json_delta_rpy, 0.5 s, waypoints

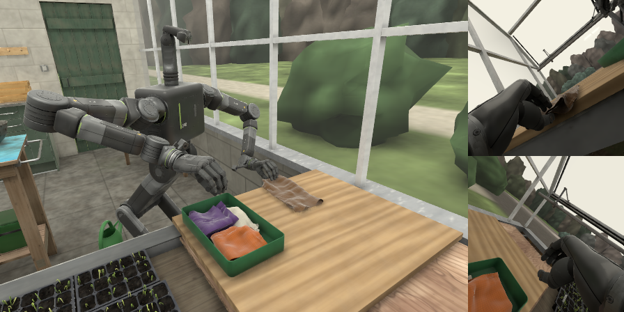R 426 -396 1011, 57 0 -82, 82 0 57, 20, tips 15 30 124, 21 64 125, 4 65 125, -12 65 122, -27 67 109. L 411 153 789, 72 -44 -53, -45 27 -85, 9, tips 15 -31 125, 21 -55 126, 4 -56 126, -12 -57 122, -28 -56 109. Base. Camera 772 -1008 1379, -40 84 -36, 91 42 -4

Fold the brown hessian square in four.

{"right": {"position": {"x": 0.1, "y": -0.1, "z": -0.1}, "thumb": {"thumb_x": 0.0, "thumb_y": 0.1, "thumb_z": 0.0}, "index": {"index_x": 0.0, "index_y": 0.9, "index_z": -0.1}, "middle": {"middle_x": 0.2, "middle_y": 0.7, "middle_z": 0.1}, "ring": {"ring_x": 0.0, "ring_y": 0.2, "ring_z": 0.1}, "little": {"little_x": -0.2, "little_y": -0.5, "little_z": -0.6}}, "left": {"position": {"x": -2.9, "y": 1.8, "z": -4.3}, "grip": 0.00, "thumb": {"thumb_x": -0.1, "thumb_y": -9.7, "thumb_z": -0.5}, "index": {"index_x": 0.1, "index_y": 7.5, "index_z": -1.7}, "middle": {"middle_x": -0.1, "middle_y": 6.2, "middle_z": -0.4}, "ring": {"ring_x": 0.0, "ring_y": 10.7, "ring_z": 0.1}, "little": {"little_x": 0.0, "little_y": 6.6, "little_z": 0.0}}, "base": {"forward": 0.1, "left": 0.0, "turn_left": 0.0}}
